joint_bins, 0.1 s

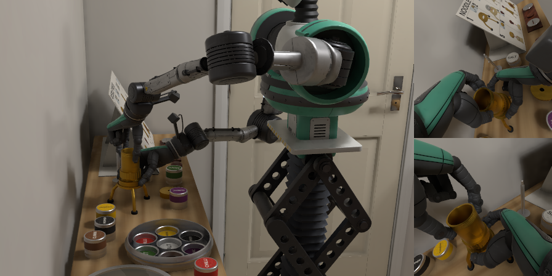R joints 1 13 -38 110 -29 -52 113, 477 1 73, 53 63 -57, 75 -66 -4, 59, tips 16 9 124, 25 81 125, 6 86 125, -10 43 56, -22 41 51. L joints 102 34 -117 100 92 -31 5, 480 8 148, 1 1 -100, -50 87 0, 42, tips 15 -18 124, 24 -76 126, 6 -75 125, -10 -43 56, -22 -42 51. Torso joints 366. Base. Camera 461 1424 633, -13 -95 -30, -99 13 2

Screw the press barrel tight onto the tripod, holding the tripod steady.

128 128 128 129 129 127 127 117 128 128 128 128 128 128 128 128 128 128 128 128 128 128 128 109 128 153 115 143 105 80 74 128 128 128 128 128 128 128 128 128 128 128 128 128 128 128 127 128 128 128
